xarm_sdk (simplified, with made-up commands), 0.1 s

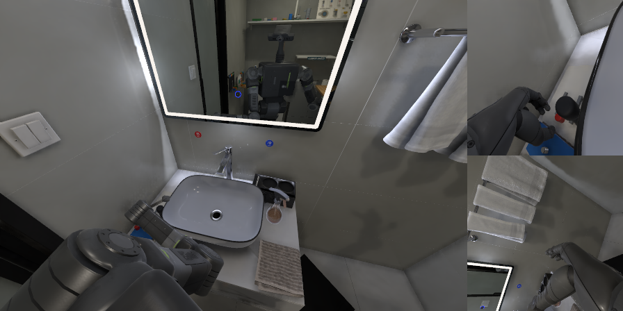R 384 -363 1127, 41 91 9, 85 -35 -39, 96, tips 15 -12 123, 21 106 124, 4 106 125, -13 107 122, -28 104 102. L 174 643 755, -1 11 -99, -23 -97 -10, 30, tips 15 -24 125, 24 -69 126, 6 -69 125, -10 -40 66, -21 -39 59. Base. Head 35 36. Camera 68 50 1440, 65 47 -60, 58 -82 -1
right.set_servo_cartesian([384.2, -363.0, 1126.9, -76.4, -66.7, -37.0])
right.set_gripper_position(850)
right.move_thumb(14.9, -12.0, 123.1)
right.move_index(21.1, 105.6, 124.2)
right.move_middle(3.9, 106.3, 125.3)
right.move_ring(-12.6, 106.7, 121.6)
right.move_little(-28.2, 104.3, 102.2)
left.set_servo_cartesian([174.3, 642.6, 754.8, -174.1, 1.9, -13.1])
left.set_gripper_position(265)
left.move_thumb(15.3, -24.2, 124.7)
left.move_index(23.5, -69.3, 125.5)
left.move_middle(6.0, -68.9, 125.4)
left.move_ring(-9.5, -40.4, 66.0)
left.move_little(-21.4, -39.0, 59.2)
base.move(0.0, 0.0, 0.0)
head.move(35.3, 36.0)

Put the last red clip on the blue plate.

right.set_servo_cartesian([384.5, -363.0, 1126.7, -76.3, -66.6, -37.0])
left.set_servo_cartesian([187.9, 641.3, 742.0, -173.8, 2.1, -13.1])
left.set_gripper_position(267)
left.move_thumb(15.1, -23.9, 124.7)
left.move_middle(6.0, -68.9, 125.3)
left.move_ring(-9.5, -40.4, 66.2)
left.move_little(-21.2, -39.0, 59.2)
head.move(35.2, 35.9)
